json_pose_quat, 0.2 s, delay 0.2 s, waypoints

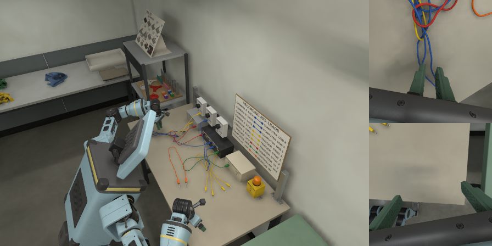R 385 -372 148, 33 9 -94, 26 -97 0, 110. L 518 461 93, 4 -5 -100, -81 -59 0, 18. Base. Camera 91 -966 1310, 32 71 -63, 90 -44 -4
{"right": {"position": [0.385, -0.372, 0.148], "rotation": [0.023, -0.977, -0.127, -0.173], "gripper": 0.110}, "left": {"position": [0.518, 0.461, 0.093], "rotation": [0.015, 0.891, -0.453, 0.029], "gripper": 0.018}, "base": [0.000, 0.000, 0.000]}

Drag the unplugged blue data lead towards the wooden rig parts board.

{"left": {"position": [0.515, 0.469, 0.094], "rotation": [0.016, 0.891, -0.453, 0.029]}}
